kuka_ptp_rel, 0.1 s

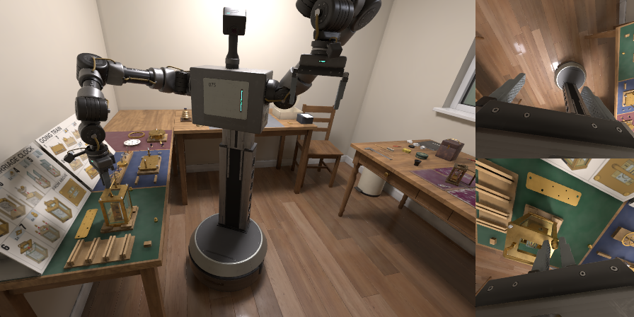R joints 105 35 -125 92 -63 13 -10, 560 -317 151, -1 2 -100, -41 -91 -1, 19. L joints -16 147 35 103 -80 53 135, 425 375 514, 0 0 -100, 0 -100 0, 110. Torso joints 777. Base. Camera 1091 357 647, -85 -25 -46, -31 95 5

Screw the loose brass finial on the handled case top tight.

R: PTP_REL {A1 0.31, A2 -0.21, A3 -0.80, A4 0.10, A5 0.68, A6 0.19, A7 -12.45}
L: PTP_REL {A1 -0.01, A2 -0.04, A3 0.02, A4 0.06, A5 0.02, A6 -0.04, A7 0.06}
